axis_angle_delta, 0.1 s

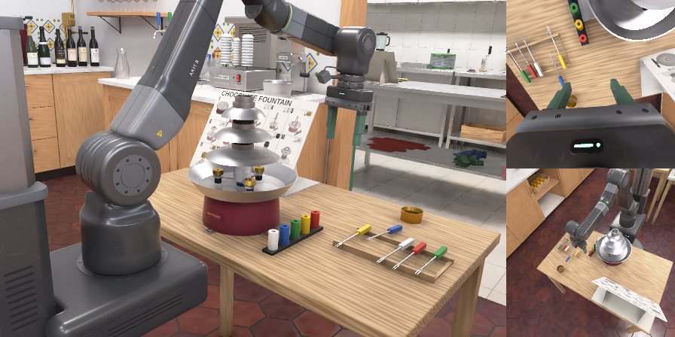R 603 -141 980, -6 1 -100, 20 98 0, 75. Base. Camera -366 -697 1219, 72 63 -29, 67 -75 3

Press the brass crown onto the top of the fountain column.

position: 2.8 -2.9 -3.5; rotation: -0.24 -0.65 -0.72 1.4
base: 0.0 0.0 0.0
